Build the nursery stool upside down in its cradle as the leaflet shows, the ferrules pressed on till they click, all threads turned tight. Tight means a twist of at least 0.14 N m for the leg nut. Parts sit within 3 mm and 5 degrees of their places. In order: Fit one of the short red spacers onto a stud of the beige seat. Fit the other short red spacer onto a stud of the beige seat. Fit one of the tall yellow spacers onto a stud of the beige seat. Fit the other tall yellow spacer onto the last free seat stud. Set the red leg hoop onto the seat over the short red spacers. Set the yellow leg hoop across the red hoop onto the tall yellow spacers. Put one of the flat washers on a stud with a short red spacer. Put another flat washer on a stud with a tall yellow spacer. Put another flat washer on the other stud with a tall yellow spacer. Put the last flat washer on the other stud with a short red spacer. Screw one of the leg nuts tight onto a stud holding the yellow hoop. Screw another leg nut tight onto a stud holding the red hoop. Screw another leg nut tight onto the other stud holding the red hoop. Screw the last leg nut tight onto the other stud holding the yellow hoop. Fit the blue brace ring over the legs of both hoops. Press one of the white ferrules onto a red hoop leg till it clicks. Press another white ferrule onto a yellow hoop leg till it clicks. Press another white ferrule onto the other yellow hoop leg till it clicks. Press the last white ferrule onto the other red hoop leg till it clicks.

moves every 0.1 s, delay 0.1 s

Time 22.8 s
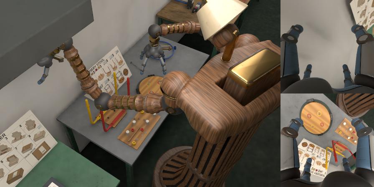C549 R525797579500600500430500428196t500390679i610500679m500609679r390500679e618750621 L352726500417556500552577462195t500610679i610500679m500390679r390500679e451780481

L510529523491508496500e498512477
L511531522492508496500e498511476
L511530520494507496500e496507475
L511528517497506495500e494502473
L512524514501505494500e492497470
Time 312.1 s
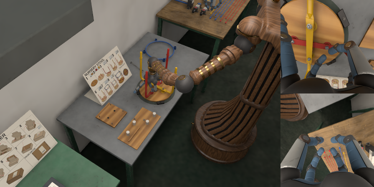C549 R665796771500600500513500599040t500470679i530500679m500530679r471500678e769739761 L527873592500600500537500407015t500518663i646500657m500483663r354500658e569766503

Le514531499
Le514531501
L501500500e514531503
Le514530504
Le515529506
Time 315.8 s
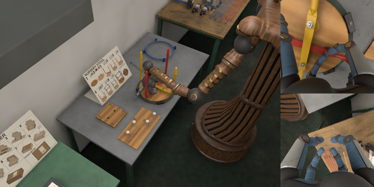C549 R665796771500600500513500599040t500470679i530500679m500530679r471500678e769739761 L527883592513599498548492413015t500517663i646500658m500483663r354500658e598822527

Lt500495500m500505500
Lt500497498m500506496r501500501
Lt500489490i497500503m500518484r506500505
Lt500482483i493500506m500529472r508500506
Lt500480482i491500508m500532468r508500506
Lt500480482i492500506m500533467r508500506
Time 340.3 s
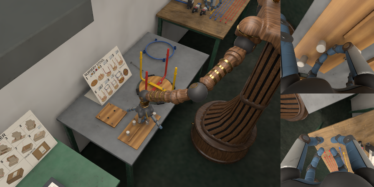C549 R665796771500600500513500599040t500470679i530500679m500530679r471500678e768739762 L511890526500600500446500416006t500513663i644500659m500487663r354500658e583759480

L501493500i493500506r507500506
L501485499i495500504r508500506
L501473499i497500502r508500506
L502463500501501500500i497500502r508500506e503475491
L504453497500503500500i497500502r508500505e503467490
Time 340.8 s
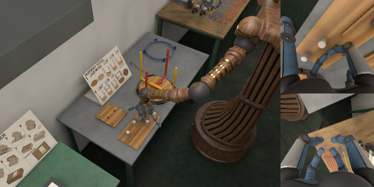C549 R665795771500600500513500599040t500470679i530500679m500530679r471500678e768739762 L511881526500600500445500416006t500513663i634500668m500487663r365500667e584755478

L507448496500504499500i496500503e507465488
L508446496500504499500e509465488
L508445495500504499500i498500501r505500503e511465488
L508445495501505499500i501500499r506500503e513465489
L508445495501505499500e513464491
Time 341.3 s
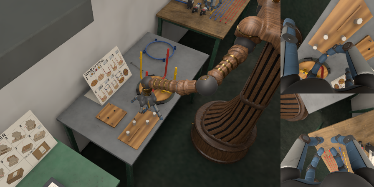C549 R665795771500600500513500599040t500470679i530500679m500530679r471500678e768739762 L515852523500600500439499421006t500513663i629500671m500487663r374500672e589735471

L509446497500506499500i498500501r503500502e511466494
L509445501500506499500e512466495
L511447506501507499500e510469498
L512448513501508499500i496500502r501500500e508469501
L513451520500509499500e504472504
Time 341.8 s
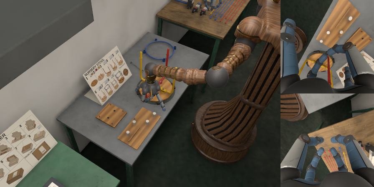C549 R665796771500600500513500599040t500470679i530500679m500530679r471500678e768739762 L520823524500600500430500428006t500513663i628500671m500487663r378500675e597715466

L513454527500511499500t500496497i496500502e500475507
L513459534500511499500i496500502e495478511
L514465540500511499500e491482513
L514471545501512499500e487484516
L514476547501512499500e482492518
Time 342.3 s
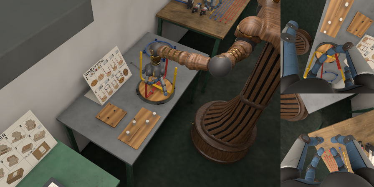C549 R665795771500600500513500599040t500470679i530500679m500530679r471500678e768739762 L527800542500600499417499444006t500513663i622500674m500487663r379500675e598700470

L515484550500512499500e477510515
L515494551500511499500
L514505550501509500500
L513515549501507500500e470511526
L513525545501506500500e469514529
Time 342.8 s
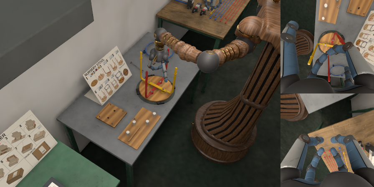C549 R665796771500600500513500599040t500470679i530500679m500530679r471500678e768739762 L534797570500600500408500462006t500513663i622500674m500487663r379500675e586702480

L511532540501504500500e470520529
L510538534501502500500e473523527
L509542531501502500500
L508545527
L507546526e479530525
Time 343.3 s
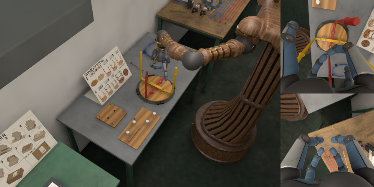C549 R665796771500600500513500599040t500470679i530500679m500530679r471500678e768739762 L539818591501600500405501468006t500513663i622500674m500487663r379500675e571713495

L507546525500499501500
L507546525
L507546525
Re498500501 L507546525i499500500m499504498e487534528
L507547524e488532530
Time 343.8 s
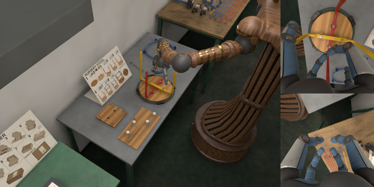C549 R665796771500600500513500599040t500470679i530500679m500530679r471500678e769739762 L543844606501600499406501467006t500513663i622500674m500487663r379500675e560731510

L507546524e491535528
L507544523501499501500e493534529
L506542521e495532528
L504535516m500505496e498527520
L503526510e499520516
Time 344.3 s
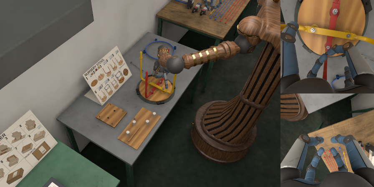C549 R665796771500600500513500599040t500470679i530500679m500530679r471500678e769739761 L546869619501600499406501466006t500512662i621500674m500487664r379500675e555749526

L502514504e500511508
hold
hold
hold
Li501500499m500506496r499500499
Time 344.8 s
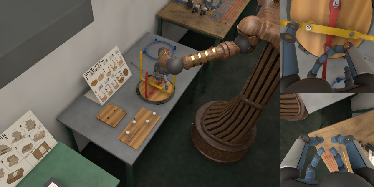C549 R666796771500600500513500599040t500470679i530500679m500530679r471500678e769739761 L547875621500600500406500466006t500512662i621500674m500487664r379500675e555754529

hold
hold
Li502500499r499500499
Li502500498r499500499
hold
Li503500498r498500499
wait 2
L500501499500503500500
L500502499500506500500
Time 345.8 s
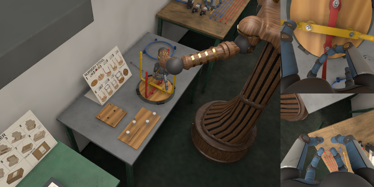C549 R665796771500600500513500599040t500470679i530500679m500530679r471500678e769739761 L547875621500600500406500466006t500513662i625500671m500487664r376500672e555754529

L500503499500508500500
L500505499500508500500
L500508499500505500500
L500510499
L500509499
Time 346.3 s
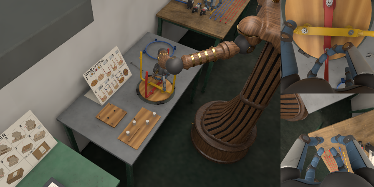C549 R665796771500600500513500599040t500470679i530500679m500530679r471500678e769739761 L546878621500600499402500478006t500513662i625500671m500487664r376500672e555755531

L501507499
L501504500
Lt500497498i504500498m500503499r499500499
L501502499i504499498
L501501499501500500500r498500499
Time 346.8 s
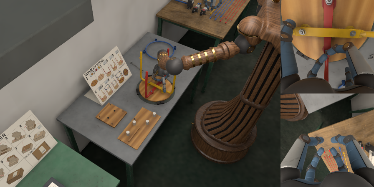C549 R666796771500600500513500599040t500470679i530500679m500530679r471500678e769739761 L546880621500600499402500478007t500514663i627501670m500487662r376500672e555757531

L501501499t500497498i501499499m500502499
Lt500499499i499500500m500501499r501500500
Lt500501500i499501501m500500499
Lt500502500i499501501m500499499
Lt500503500m500498500
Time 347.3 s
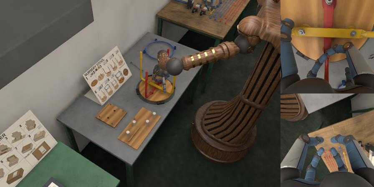C549 R665796771500600500513500599040t500470679i530500679m500530679r471500678e769739761 L546881621500600500402500478007t500514663i630500669m500487663r376500672e556758531

Lt500503500m500497500
Lt500505500i502500499m500494500r496500498
Li506500496m500494501r491500495
Li513500491r485500491
Li512500491
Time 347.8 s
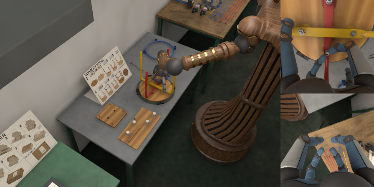C549 R665796771500600500513500599040t500470679i530500679m500530679r471500678e769739761 L546881621500600500402500478019t500520663i632500668m500482662r373500670e556758531

L501498499i509500493m500499500r488500492
L501492499r492500494
L500485499r495500496
L500482499i502500499
L500484499r499500499e498489500
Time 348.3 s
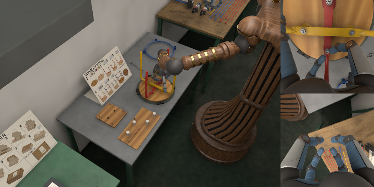C549 R665796771500600500513500599040t500470679i530500679m500530679r471500678e769739761 L546878621500600500402500478021t500520663i644500658m500480663r356500659e555756530

L500490499r499500499e498492502
hold
hold
hold
Lt500493505i504500496m500509501r501500500
Lt500490507i495500504r511500508
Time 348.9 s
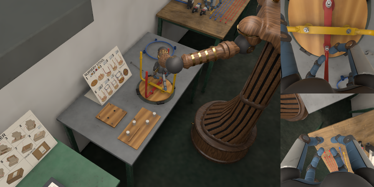C549 R665796771500600500513500599040t500470679i530500679m500530679r471500678e769739761 L546873621500600500402500478021t500520663i646500657m500479663r354500657e555752530

Lt500490506i482500514m500509500r518500513
Lt500489503m500509500r519500513
Lt500493502i481500512m500509500r519500511
Lt500497501i480500511m500509499r520500510
Lt500499501i480500510m500509499r520500509
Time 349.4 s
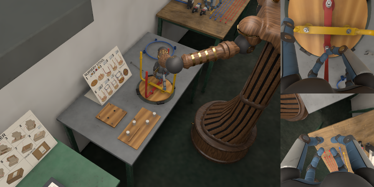C549 R665796771500600500513500599040t500470679i530500679m500530679r471500678e769739761 L546873621500600500402500478000t500507672i629500671m500491665r376500672e555752530

Li479500509m500508500r521500507
Li479499507m500505501r521500506
Li479499506m500502502r521500505
Lt500497498i478500505m500500503r520500504
Lt500499500i478500503m500499503r519500503
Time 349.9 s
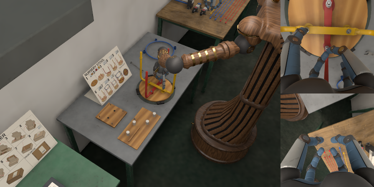C549 R665796771500600500513500599040t500470679i530500679m500530679r471500678e769739761 L546873621500600500402500478000t500510676i596500684m500495670r408500684e555752530

Lt500501502i478501503m500498504r518500502
Lt500502502i478500502m500496504r517500501
Li478500500m500496504r516500501
Lt500501501i480500499m500495504r515500501
L501499498i482500499m500497503r515500500
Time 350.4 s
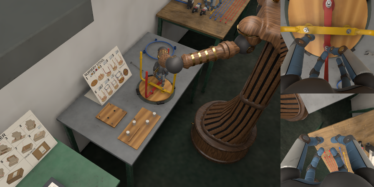C549 R665796771500600500513500599040t500470679i530500679m500530679r471500678e769739761 L546873621500600500402500478001t500512678i567500688m500491676r436500687e555752530

Lt500498499i485500499r515500499
Lt500497498i486500499r516500499
L500501499t500497498i486500499r515500498
L500503499t500499499i486500498r515500498
L501503499t500503502i486500498r515500497
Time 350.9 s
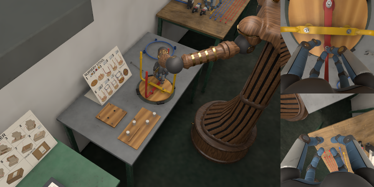C549 R665796771500600500513500599040t500470679i530500679m500530679r471500678e769739761 L546873621500600500402500478002t500509677i542500686m500488679r459500687e555752529

L501503499i485500497r515500497
L501503499i485500496r515500496
L501503499i485500495r515500495
L501503499i489500496
L501503499
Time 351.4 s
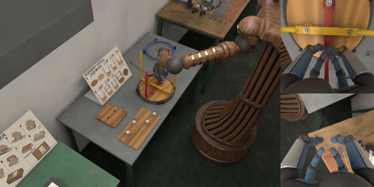C549 R665796771500600500513500599040t500470679i530500679m500530679r471500678e769739761 L546876621500600500402500478005t500512679i517500681m500488679r484500681e555754530

L501505499i497500499
L500506499500504500500
L500504499500521500500r502500499
L500503499500539500500i497500499m499500500r504499499e496491510
L500503499500547500500t500499499i495500498r505499498
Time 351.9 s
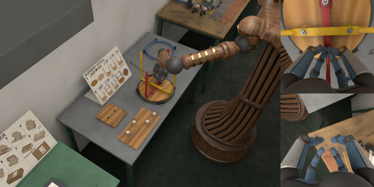C549 R666796771500600500513500599040t500470679i530500679m500530679r471500678e769739761 L547877621500600500400500492006t500513679i514500680m500488679r486501679e555754531

L500503498500549500500i494500497r506498498e496489511
L500503498500549500500t500498498i492500496m500501499r507497497
L501503498500548500500t500497498i492501495r507497496e496488513
L500500498500534500500
L500497498
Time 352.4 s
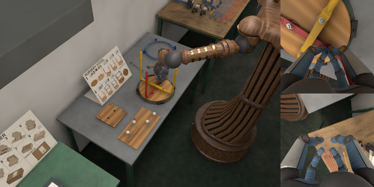C549 R666796771500600500513500599040t500470679i530500679m500530679r471500678e769739762 L547877621500600500433500574006t500512678i513500679m500487679r487500679e553746536

L501497498500489500500t500500501i501500501m500501500r500501500e504517489
L501498498500467500500i501500501
L500499498501455500500m500501500r500501500
L500499500501452500500
L501500499500451500500
